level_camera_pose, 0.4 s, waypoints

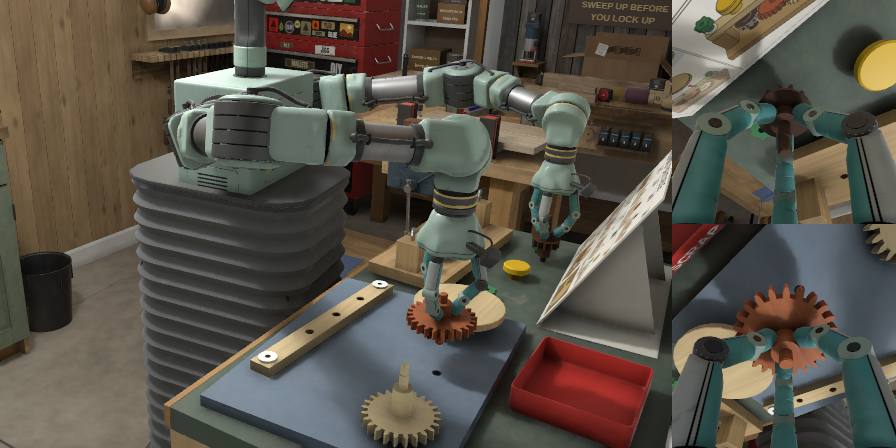R 175 455 881, 0 100 1, -100 0 9, 19, tips 0 -16 145, 16 9 146, -15 9 146. L 459 491 1306, 0 100 0, -58 0 -82, 19, tips 0 18 146, 15 -8 145, -16 -8 145. Base. Camera 565, 1 35 94, 100 -4 0
R544614470500600501400500509019t500500500i500500500m500500500 L615623576500600500442500418019t500500500i500500500m500500500 B500500500

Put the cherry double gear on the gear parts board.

R542620461500600501400500509021t500527483i464480470m536481471 L615623576500600500442500418004t499479489i479513487m524518482
